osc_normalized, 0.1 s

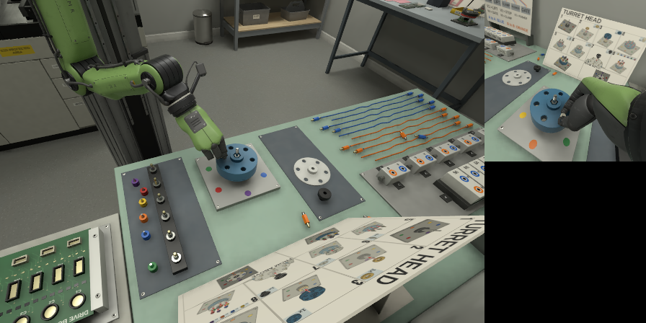R 468 -166 934, 16 30 -94, 88 -48 0, 1, tips 15 35 124, 16 56 126, 7 45 63, -10 42 56. Base. Camera 701 -514 1365, -30 60 -74, 87 49 5

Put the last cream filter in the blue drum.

[0.000, 0.000, 0.000, 0.000, 0.000, 0.000, 1.00, 0.000, -0.019, 0.006, 0.000, 0.025, 0.006, 0.000, 0.000, 0.000, 0.000, -0.008, 0.000, 0.000, 0.000, 0.000]
